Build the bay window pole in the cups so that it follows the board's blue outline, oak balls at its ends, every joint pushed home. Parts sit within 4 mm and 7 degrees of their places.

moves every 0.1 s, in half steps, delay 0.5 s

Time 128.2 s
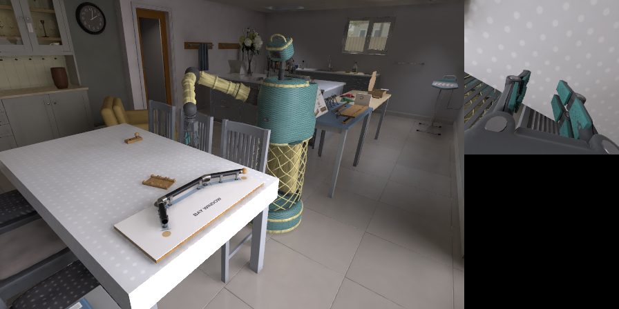C524 R427655652502599513404498527052e421559758

R403498548517486505500
R402500548515486505500e496510501
R402500548517484505500e496514501
R400498549517484505500e498508492
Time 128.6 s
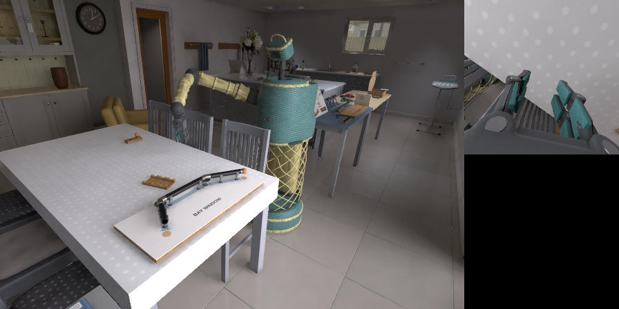C524 R410655664504597525401501515052e421561763

R401496546518484507500e500504488
R403496546516484507500
R401498546515484505500
R399498547517486505500
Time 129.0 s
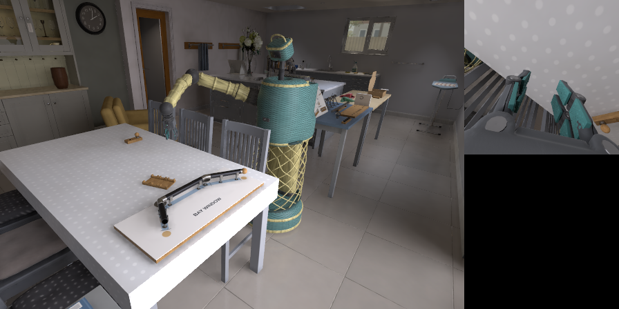C524 R389655676500593537400499504052e420564765

R401498546517486505500
R401496546518484507500
R401496546516482507500
R401496544515484505500
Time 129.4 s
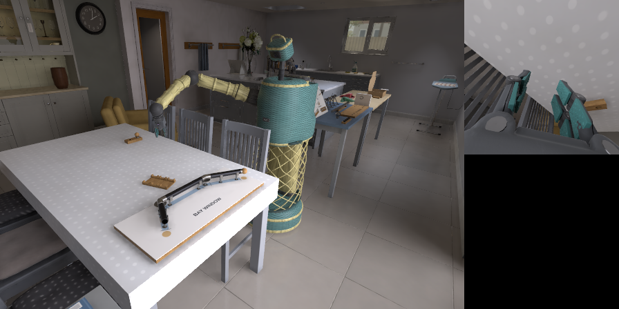C524 R365655689493587548401498490052e419565763

R401496544517484505500
R403500546518484507500
R408510551516484507500
R418522557513486505500
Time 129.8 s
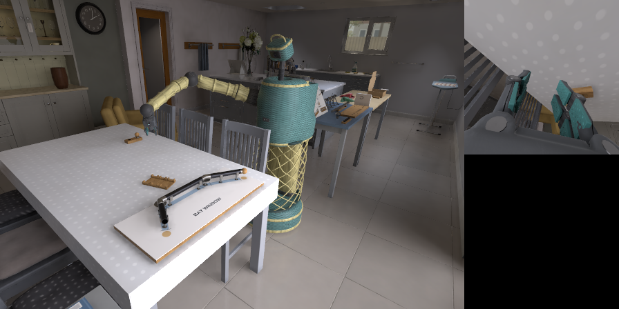C524 R346655699487582556402498480052e419568758

R436534556509490504500
R456538547
R476532535
R488518521
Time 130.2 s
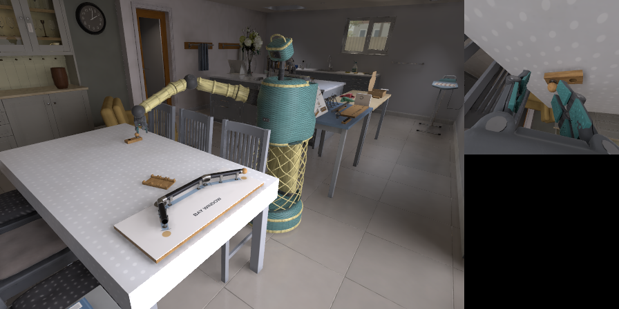C524 R325656710479575563405500469052e418574753

R495508507
hold
hold
hold
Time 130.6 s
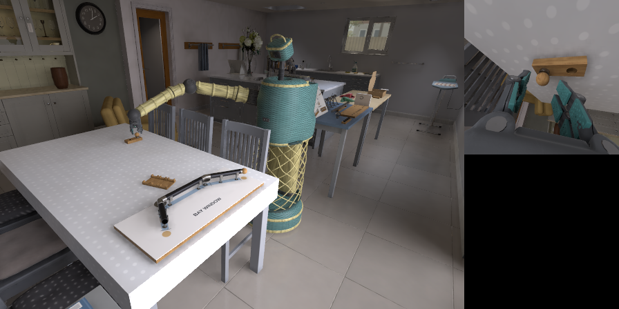C524 R312664722475571566407501464052e416581753

hold
hold
hold
R504496497
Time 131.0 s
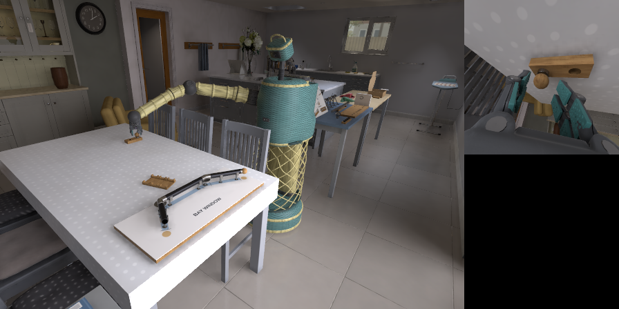C524 R311666724474571566407500464052e416582753

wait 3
R498510513
R494520524
R491526528
R491526524
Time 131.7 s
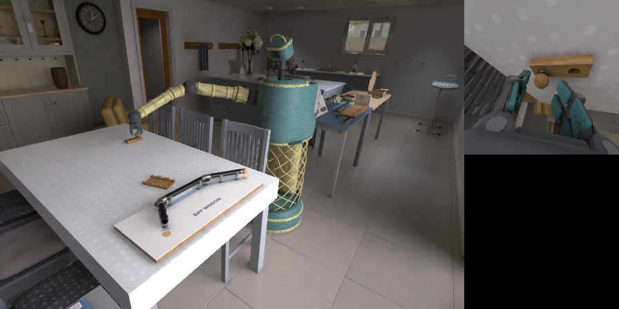C524 R311666724474571566407500464052e416582753

R494520520
R495512515
R498504509
R500500502
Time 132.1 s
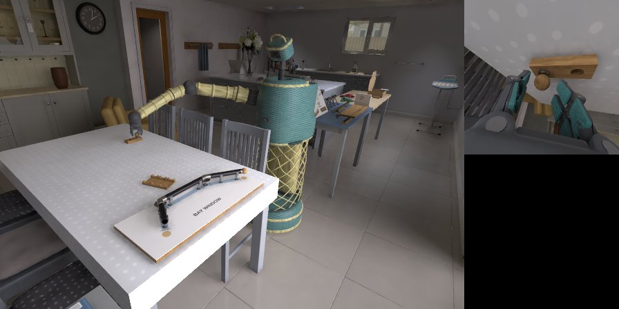C524 R310670728474571566407500464052e416584755

hold
R502498500502500500460
R502498500502500500460
R502498498500500500460
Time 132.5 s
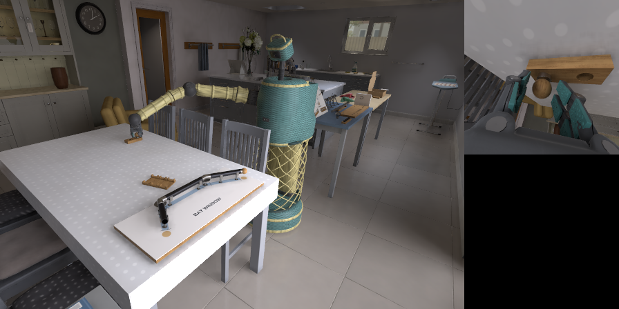C524 R309673731474571566407500464052e416586756

hold
hold
hold
R502498500500500500462
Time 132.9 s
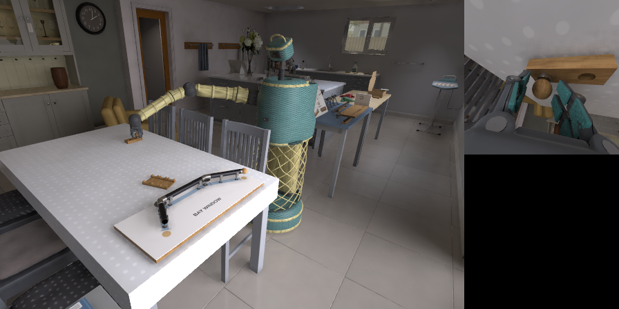C524 R309674731474570566407500464052e416587755

hold
hold
hold
hold
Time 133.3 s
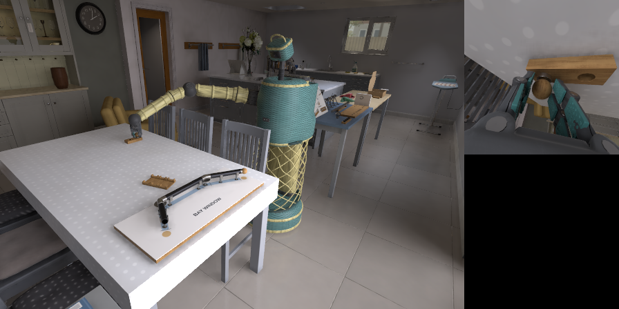C524 R309673731474571566407500464033e416586756

hold
R500476500
R500448500
R502422500
R504406499
R502402500
R502406500
R502420500
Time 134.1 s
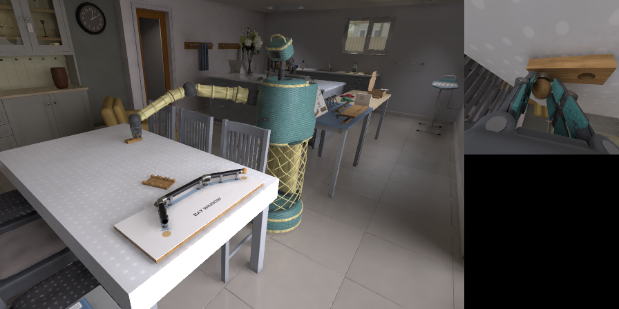C524 R308670731474570566407500464033e416584757

R502436500
R500464498
hold
hold
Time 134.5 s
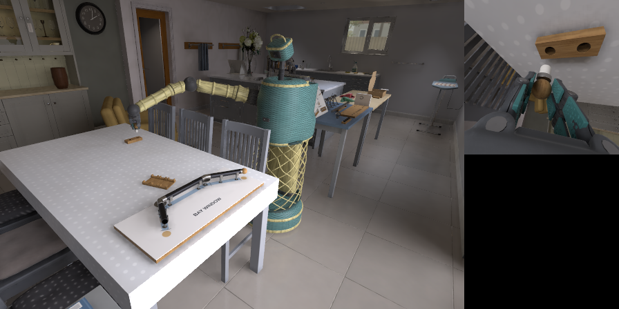C524 R309651731474571566407500464033e417573761

R502498500
B499500501
B494500507
B483500519
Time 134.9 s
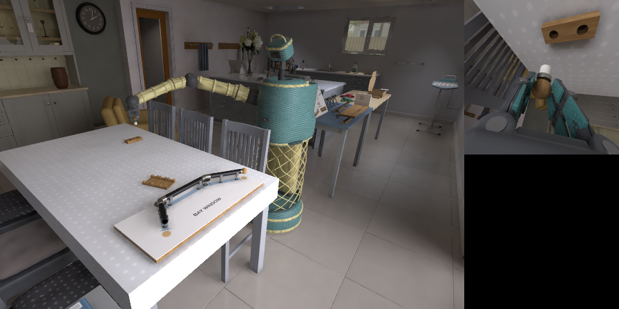C524 R309640731475571566407500464033e418570761

R504496497 B471499532
B460498545
R507490493 B450498554
R507492495 B443497561
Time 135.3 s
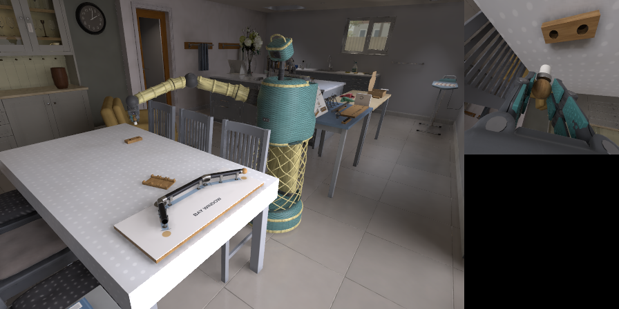C524 R309640731474571566407500464033e419570761

R506494499500498500500 B439496567
B436496570
B436496568
B439496565
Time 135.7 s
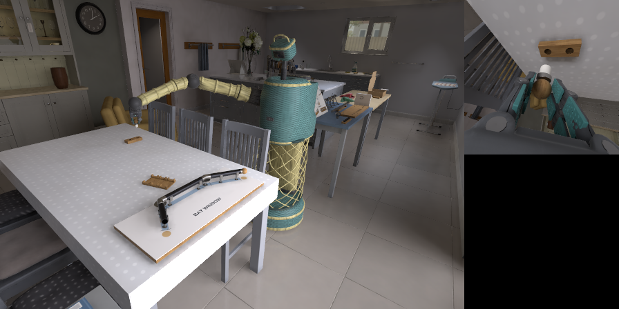C524 R320641710468571563411500454033e428569750

B445497559
B453498550
R500498502 B462498540
B473499529
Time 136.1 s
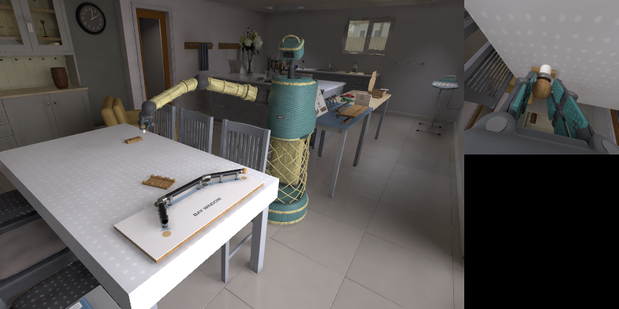C524 R350640674455570555423501436033e447570736

R498502500 B486499514
R496502503 B498500506
B508500509
B517500517
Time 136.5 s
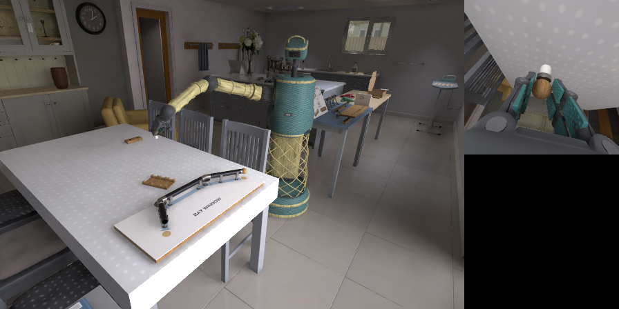C524 R379640651446570546435500424033e462570729

B525500526
R509496494 B533501534
R511494494 B541501542
B548502547
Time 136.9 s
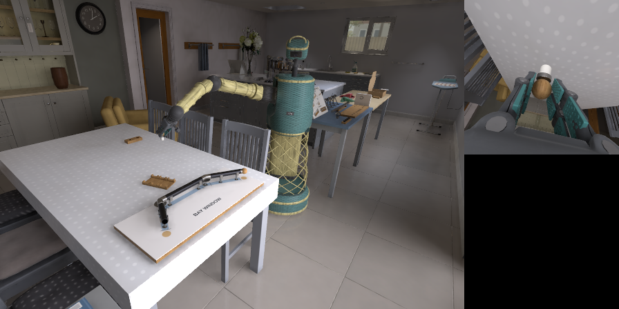C524 R385640647444571543439500421033e464570727

R509496496 B553502553
B558503557
R510496500 B562503561
B565504563
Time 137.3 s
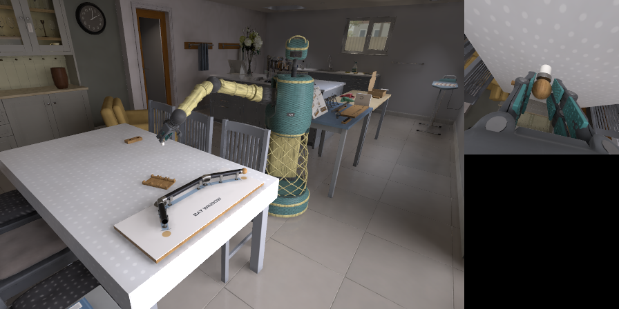C524 R396640615441571538446500416033e470569698

B567504565
B567504564
B566504563
B564504562
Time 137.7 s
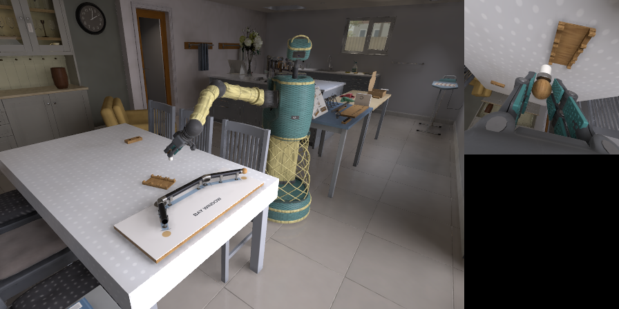C524 R428640555436571528460500408033e488567648

R509494504 B561504559
B557503555
B552503548
B546502543
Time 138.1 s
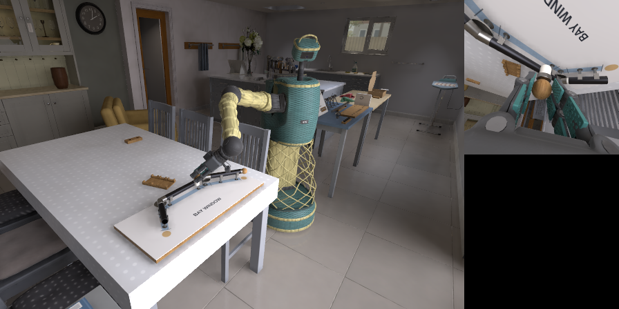C524 R478641491431571515479501402033e519566594

R495502503 B538502537
B531502530
R485508499 B523501522
R481514496500500498500 B514501512
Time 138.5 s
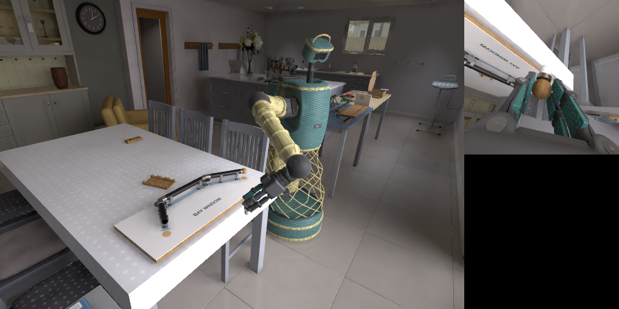C524 R534640444429570503496501400033e554566553

R475516495 B506501505
B505501497
R503492505 B510501490
B518500482
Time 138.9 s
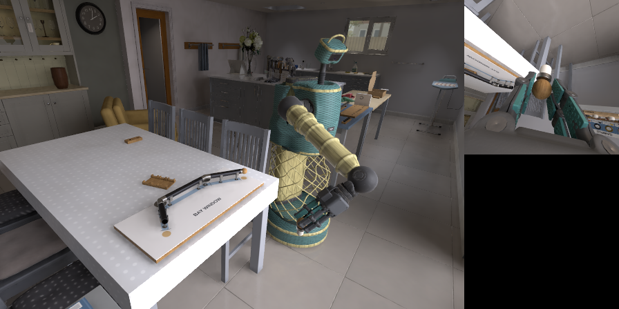C524 R573638421429570495507500400033e576568533

B525500473
R503496504 B532500465
B539499457
R491506498 B546498450
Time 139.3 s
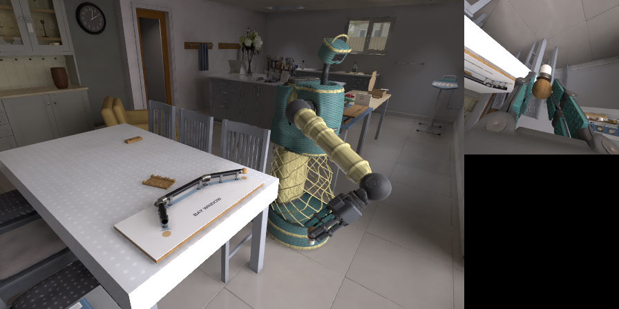C524 R572641416430571495508500400033e576569530

R487512496 B552498445
B556497441
R504496501 B560496437
B563496435
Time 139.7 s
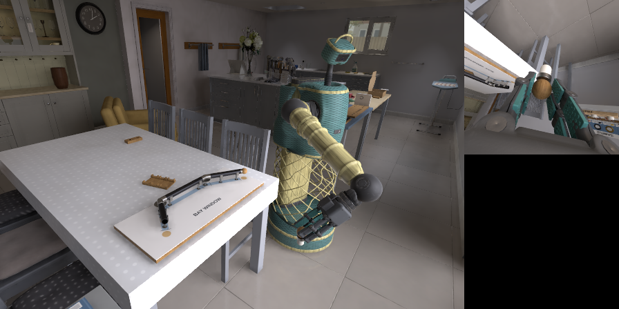C524 R558639413429570500500500400033e568569525

B566496434
R500502500500502500500 B568495432
B568495431
B567495434
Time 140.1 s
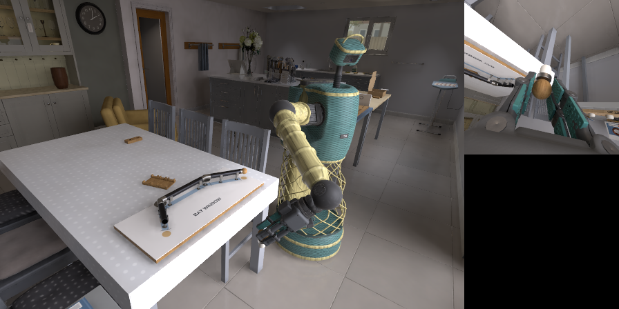C524 R516640412430571514481500402033e550569520

B566496436
B564496438
R504496499 B561496440
B557496444
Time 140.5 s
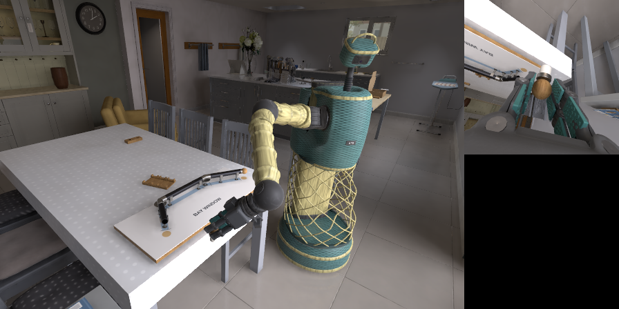C524 R478640417434571527462500407033e528570518

B553497449
R504496499 B547497455
B541498460
B534498468
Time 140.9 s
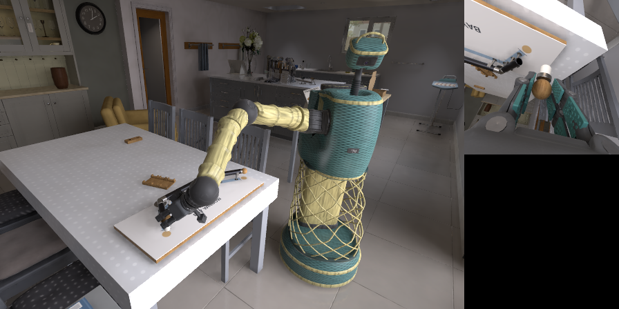C524 R439640430441570539445500416033e508569519

R504494499 B528498474
R502498500 B520499481
R502498500500498500500 B512499490
R505494497 B505499495
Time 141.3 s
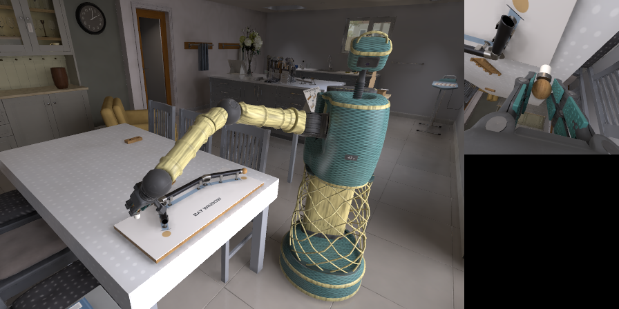C524 R410641446448571548433500426033e493569523

hold
hold
hold
R502500500
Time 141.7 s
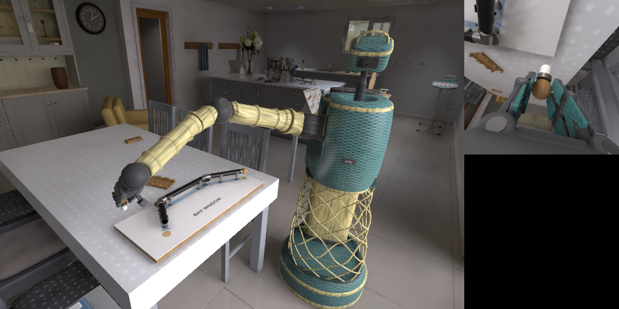C524 R397641454451571551428500431033e487569524

hold
hold
hold
hold
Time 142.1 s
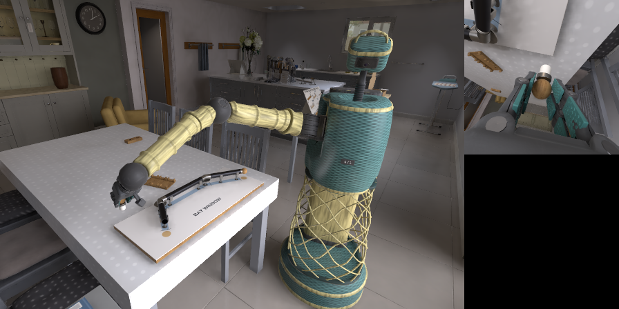C524 R397640454451571551428500431033e487569524

hold
R524500495494514499500 B500500500
R547504489487530496500
R572504482482544493500
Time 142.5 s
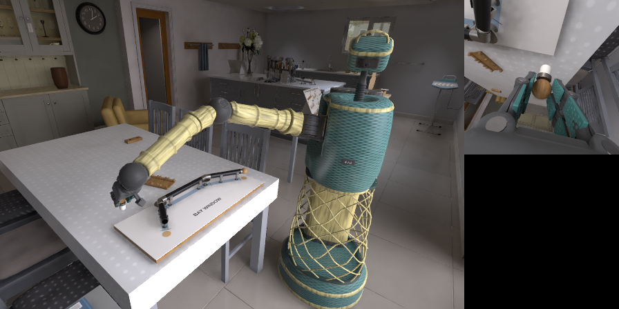C524 R397640455451571551428500431033e487570524

R587504477480554490500
R591506476478558490500
R591508476476560491500
R589508474476560491500
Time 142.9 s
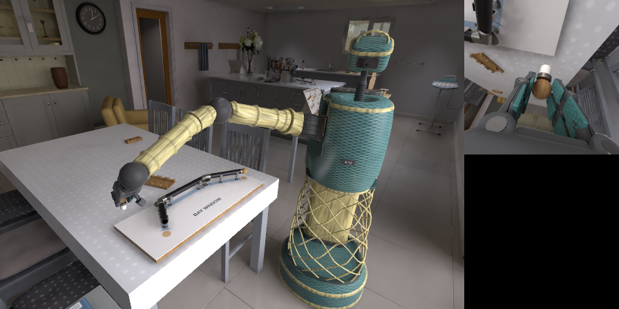C524 R400641454455573552423498436033e487570523

R586506471476560491500
R572506461475560495500
R554506455476560501500
R539506449475560507500
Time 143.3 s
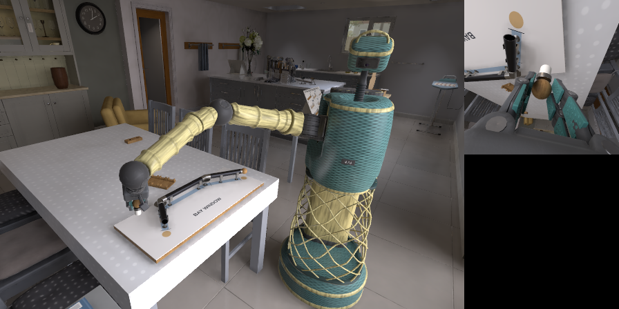C524 R418642449480583552404495472033e488571522

R528506445476560511500
R523506442476560513500
R520506439476558513500
R515506444476558513500
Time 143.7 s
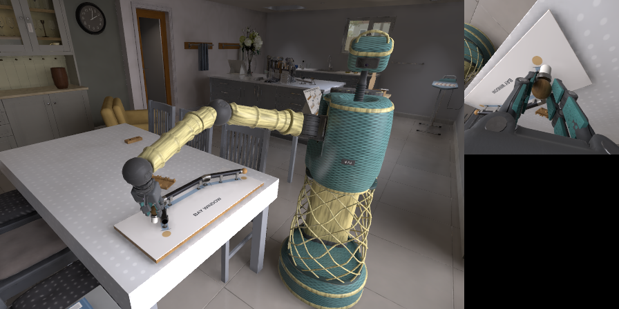C524 R435644441504592539401497517033e487572524

R509506451478560515500
R498506462481560518500
R492506471486558521500
R488506480493558524500
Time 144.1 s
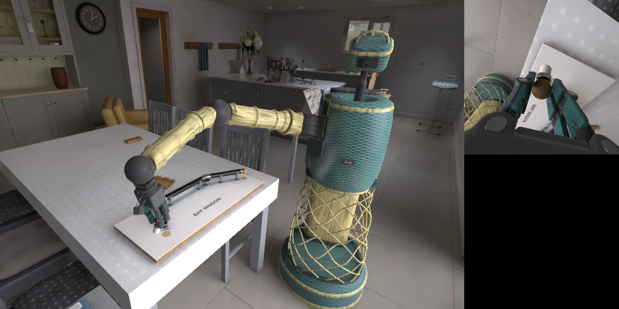C524 R440646429509598520419496558033e486572525

R483504487495558525500
R480504492495558525500
R480506500495558525500
R483506505497558525500
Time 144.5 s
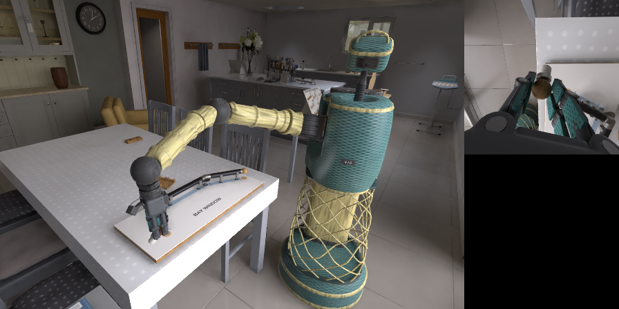C524 R441648418500600502457498590033e486569527

R490504510499558525500
R498504519505558524500
R504506530511558522500
R512506540515558522500
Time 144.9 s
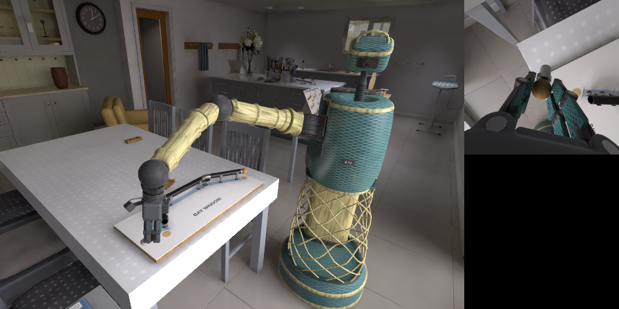C524 R436650417482598503501497600033e488565525

R520506547518558519500
R522506551520560518500
R524508550520560518500
R522516549518558519500
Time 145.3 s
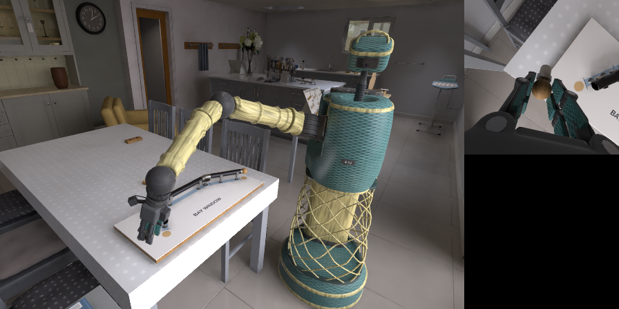C524 R435651420470594514539498592033e492561519

R517524546518554517500
R513542544512536510500
R508554541505516503500
R502548532
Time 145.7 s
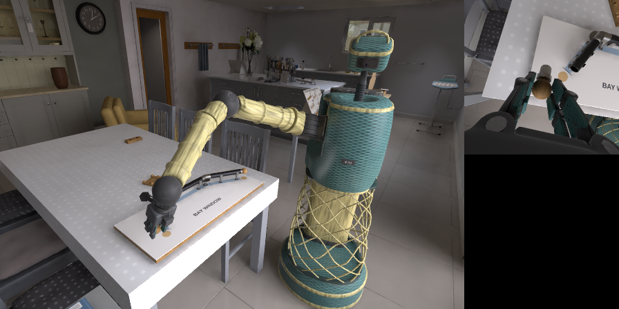C524 R438653430468586540575497566033e497560512

R502530518
R501514506
hold
hold
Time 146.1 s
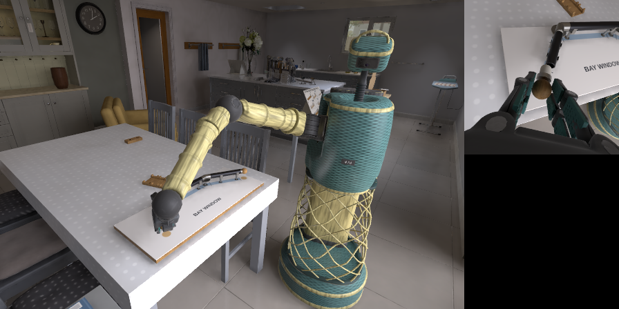C524 R442660440476578558592501538033e497565509

hold
hold
R501502506502502502500
R498506511
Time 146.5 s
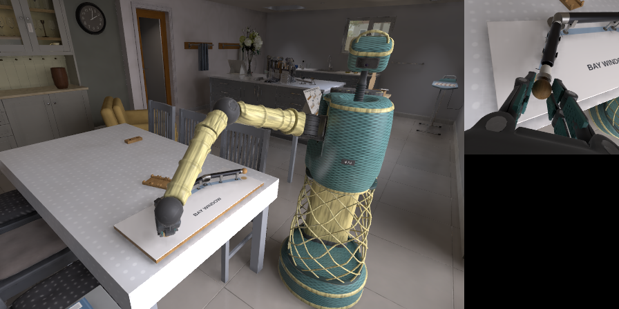C524 R441666443476578558593500538033e496567510

R496504513
R496500513
R498496511
R499494506502500502500
R497498507509500502500
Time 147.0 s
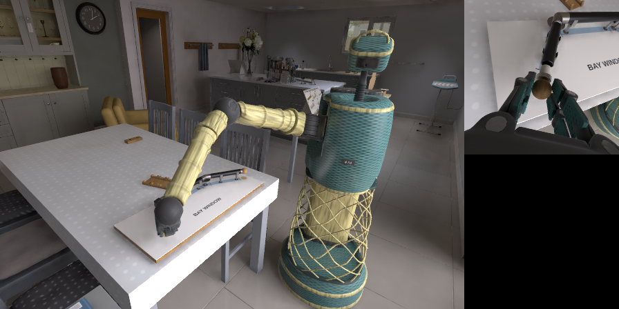C524 R441667444476578558593501537033e496567510

R498502509511500506500
R496506511511500506500
R496504513509500504500
R495502517
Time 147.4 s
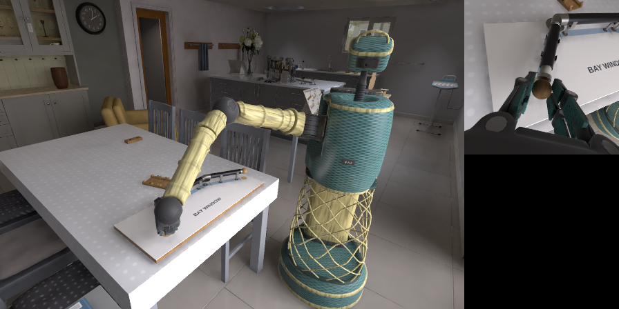C524 R440667447476577559593501537033e495566511

R493500518502500502500
R495500515
R498500509
hold
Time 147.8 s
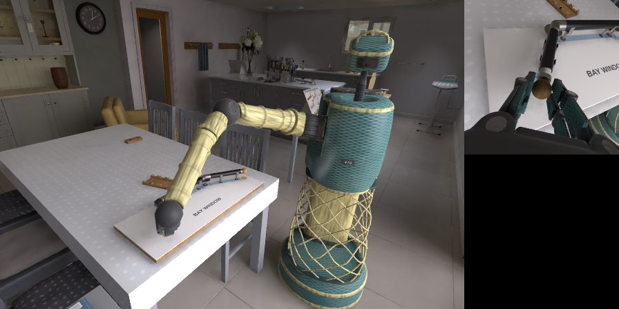C524 R439668449474572564593501537033e496568508

R500498502
hold
hold
hold
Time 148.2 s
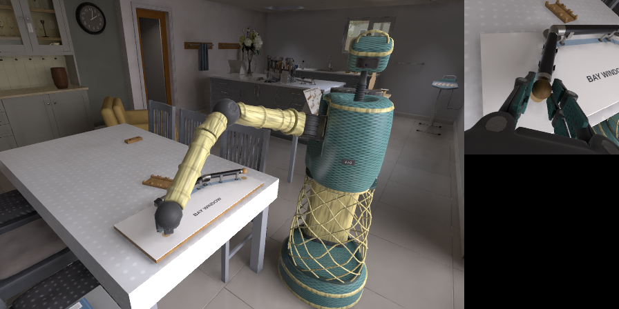C524 R438669452473571566593501537033e495568510

R502498502500500500519
hold
hold
hold
R503488493
